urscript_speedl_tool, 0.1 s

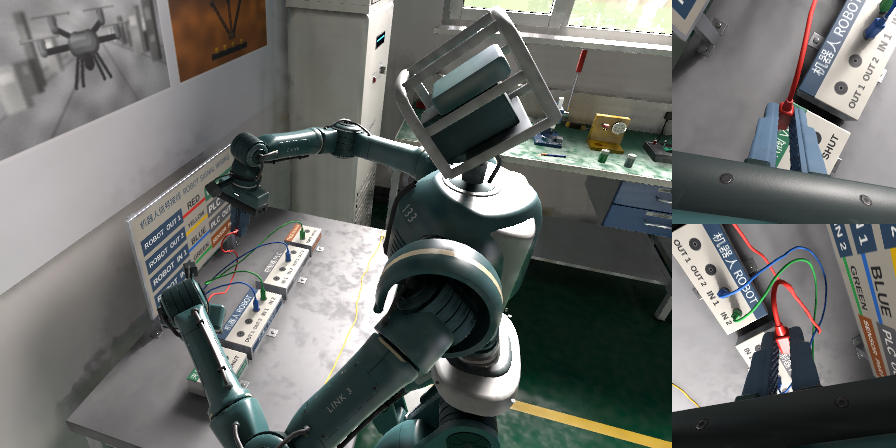R -207 588 856, -18 98 -1, -86 -16 49, 12. L -254 698 643, -10 86 51, 99 11 1, 12. Base. Camera 1624, 2 55 84, 100 -5 0

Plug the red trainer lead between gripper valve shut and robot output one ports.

speedl(in_tool([0.103, -0.070, 0.050, -0.07, 0.66, 0.21]), a=5) # right
rq_move(255) # right
speedl(in_tool([-0.004, 0.016, -0.024, 0.07, 0.43, -0.19]), a=5) # left
rq_move(255) # left
set_base([0.000, 0.000, 0.00])
